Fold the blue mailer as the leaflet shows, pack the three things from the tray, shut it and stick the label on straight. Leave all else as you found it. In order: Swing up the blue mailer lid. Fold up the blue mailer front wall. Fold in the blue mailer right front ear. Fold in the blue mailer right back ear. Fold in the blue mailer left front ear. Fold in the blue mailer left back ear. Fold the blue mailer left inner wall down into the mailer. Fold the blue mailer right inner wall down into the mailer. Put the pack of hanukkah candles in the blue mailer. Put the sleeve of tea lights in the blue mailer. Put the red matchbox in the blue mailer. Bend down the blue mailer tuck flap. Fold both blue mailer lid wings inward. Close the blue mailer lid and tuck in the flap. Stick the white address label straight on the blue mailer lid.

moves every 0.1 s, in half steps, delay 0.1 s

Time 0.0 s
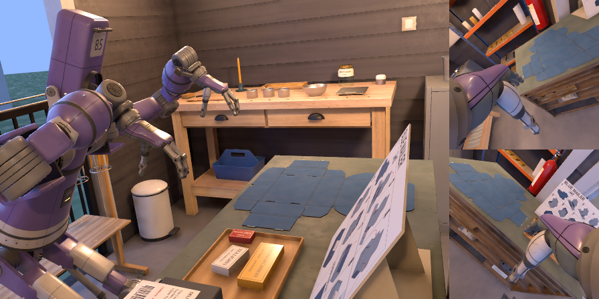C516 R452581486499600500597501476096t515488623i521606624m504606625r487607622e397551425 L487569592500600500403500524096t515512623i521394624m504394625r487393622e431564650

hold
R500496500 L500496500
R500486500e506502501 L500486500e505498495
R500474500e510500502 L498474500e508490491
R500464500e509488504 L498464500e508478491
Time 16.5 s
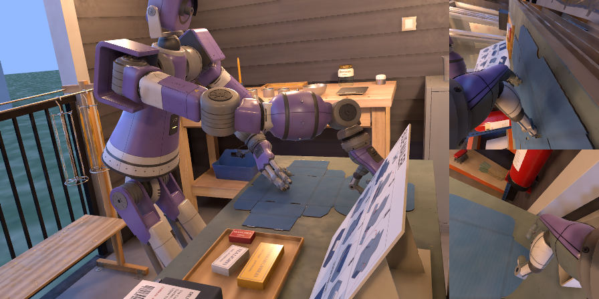C516 R578610475485598514574521436029t516517607i516578608m506543575r490540566e493548485 L534615535569569478526504597096t511514622i517395624m504394625r487393622e522579642

R500534500 L504516501t511496502
R500526500 Lt511496502i507499500
R500518500 L504518501t512496502i507499500
R500512502 Li508499500
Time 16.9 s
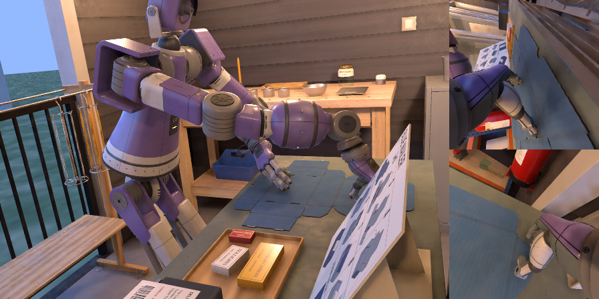C516 R578616475485598514574520436029t516517607i516578608m506543575r490540566e493550487 L534615535570569479526504597096t512513622i518395624m504394625r487393622e522579642

R497508505 Lt513495502
R494504509 L502522502i509498500
R490504508 Lt513495502
Lt514495502i510499500
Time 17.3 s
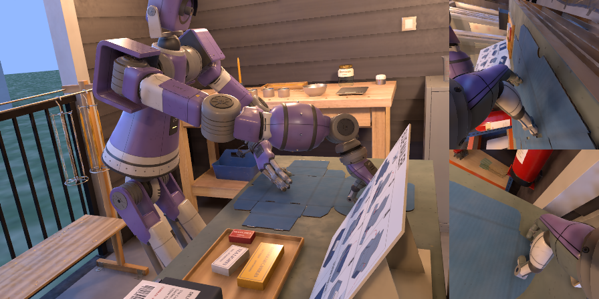C516 R577618477485598513574520436029t516517607i516578608m506543575r490540566e491551485 L534615535570568478525504597096t513513622i519394624m504394625r487393622e521579642

R498504502 L502522500t514495502
Lt515494502
Ri499497500 Li510499500
R500502500 Lt515494502i511499500
R498494500i500496500
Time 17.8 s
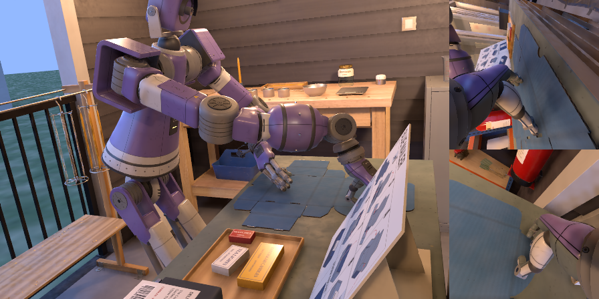C516 R576617477485598513574520436030t516517607i516580607m506543575r490540566e491552485 L535615535570568478525505597096t514513623i520394624m504394625r487393622e521579642

R498486500 Lt515494502
R498476502i500495499 Lt515493502
R498472502i500494499 Lt515493502
R496468501500498500500i500493499 Li511500500
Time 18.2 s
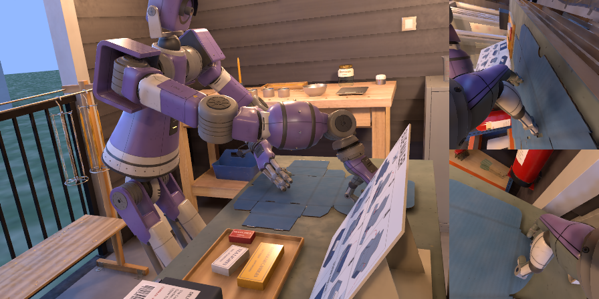C516 R576614477485598513574520436030t516517607i515581608m506543575r490540566e490550483 L535615535570568478525505597096t514513623i521394624m504394625r487393622e522579642

R493464503500496500500 Lt515493502
R489460504500492500500i501492499e485480473 Lt515492502
R487462506502488500500i501492498 Lt515492502
R491476504502490500500i501491498
